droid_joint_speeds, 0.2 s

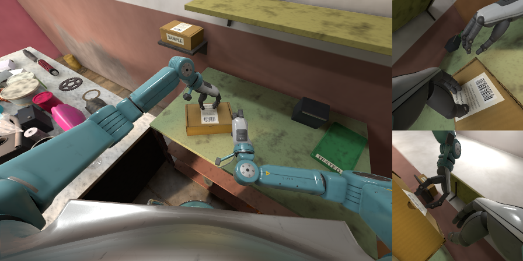R joints 43 39 -89 120 -57 -87 87, 478 -136 909, 82 -13 -56, 57 11 81, 21, tips 15 29 124, 21 64 125, 4 64 125. L joints 64 7 -50 68 62 -71 -30, 563 -23 893, 0 0 -100, -31 95 0, 38, tips 15 -22 124, 21 -73 125, 3 -77 127. Torso joints 298. Base. Head 4 57. Camera 142 5 1339, 54 4 -84, 7 -100 0

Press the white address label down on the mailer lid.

[0.06, 0.59, 0.00, 0.09, -0.06, 0.40, 0.45, 0.78, 0.000, 0.000, 0.000, 0.000, 0.000, 0.000, 0.000, 0.000, 0.000, -0.17, 0.14, -0.05, 0.53, -0.12, -0.08, 0.34, 0.60, 0.000, 0.000, 0.000, 0.000, 0.000, 0.000, 0.001, 0.009, -0.003, 0.003, 0.000, 0.000, 0.00, 0.00, 0.00]
